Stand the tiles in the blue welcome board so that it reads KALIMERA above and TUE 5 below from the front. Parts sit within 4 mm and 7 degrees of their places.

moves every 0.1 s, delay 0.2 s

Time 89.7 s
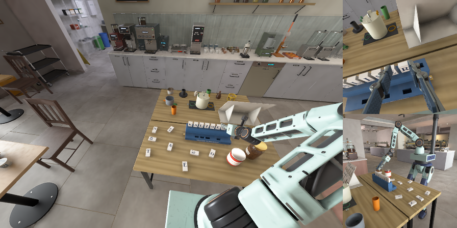C545 R596660382506568573599507485047e598535290

R449517500487498511500
R447517500486497510500
R449516499485497509500
R448516498484497508500
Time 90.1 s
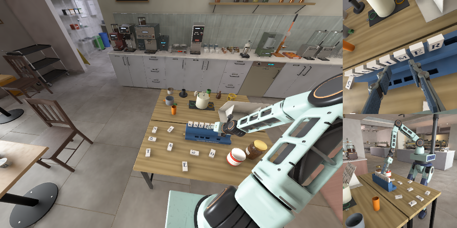C545 R573668382492580559596522483047e591535301

R449516496484497507500
R449515495484496505500
R450515494482496504500
R452514494482496502500
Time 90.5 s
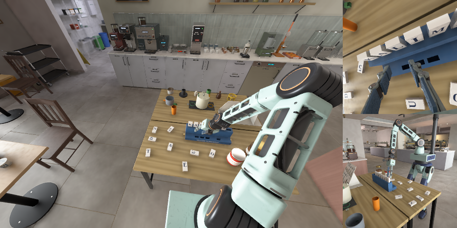C545 R551676382479590538594530482047e579537313

R456513493482496500500
R459512492482497499500
R462511492482497497500
R465510491482497496500
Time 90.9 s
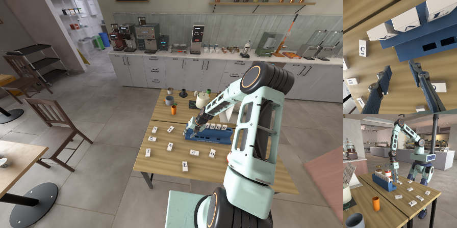C545 R529682380474596511594528479047e561540326

R467509491482498495500
R469507492482499495500
R470505492482499494500
R473504492484499494500
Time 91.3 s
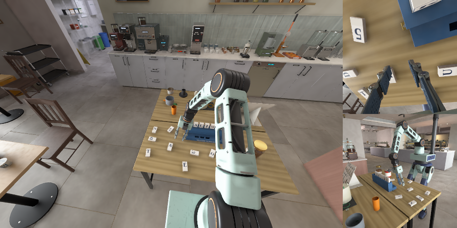C545 R513686376479596484596517477047e542549336

R477503494486500495500
R484501496490500497500
R490501497494500498500
R495500498497500499500
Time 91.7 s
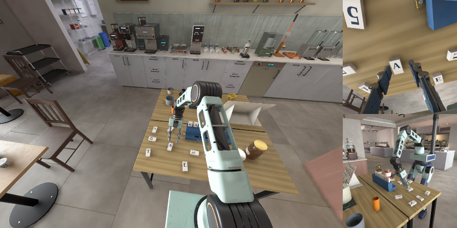C545 R502688373487591460597503475047e528562341

R497500499
R499500501
hold
hold
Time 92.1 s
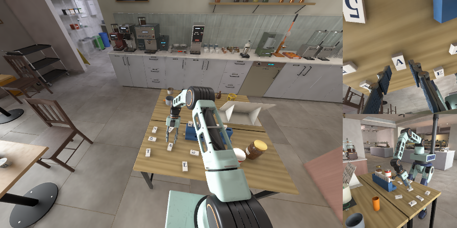C545 R498688372489588454597499475047e525567342

R500511500
R500520501501501501494
R501522501
R501516501500500500492
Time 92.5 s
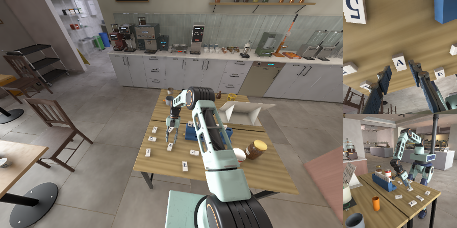C545 R498690373488588455597500475047e525568343

R500510500
R499504500
R500501500
R500500500501500500490
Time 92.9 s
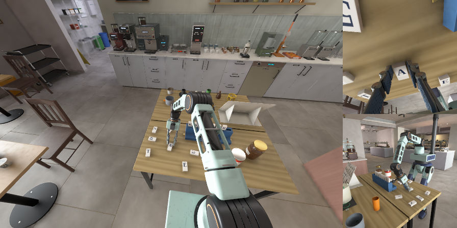C545 R498697373488588455597500474038e525574344

R500500500501500500490
R500500500500500500492
hold
hold
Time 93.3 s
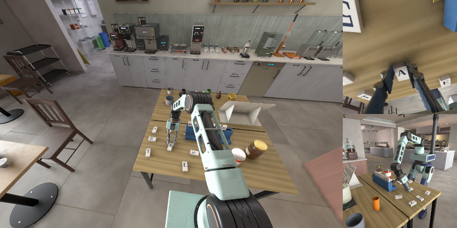C545 R498697373488589456597500474031e525574344

hold
R500500500500500500490
hold
hold
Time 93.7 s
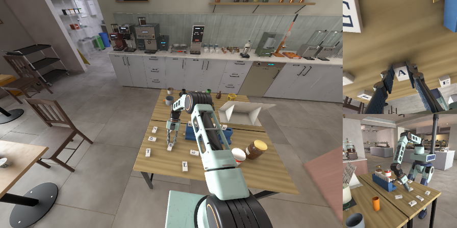C545 R498697373488589455597500474031e525574344

R500491500
R502481500501500500500
R510479502505500499500
R520482503510500498500
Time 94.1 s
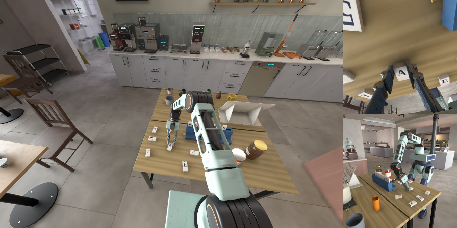C545 R499695373488589456597500474031e525573343

R529482504514500497500
R534480505517500496500
R536480505518500496500
R536481505518499496500
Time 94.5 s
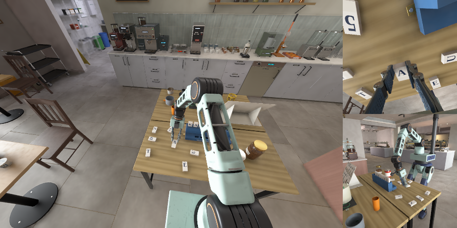C545 R508687374491596472597501474031e528556339

R537483506517499496500
R538483506517500496500
R540481506518500496500
R541480506518500496500
